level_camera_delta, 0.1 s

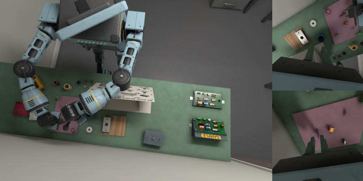R -527 1231 64, 0 100 0, 12 0 99, 18. L -328 1067 86, 0 100 0, -71 0 71, 25. Base. Camera 1302, 0 97 23, 100 0 0

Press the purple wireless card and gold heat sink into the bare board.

R500500500 L500500500500500500500 B500500500
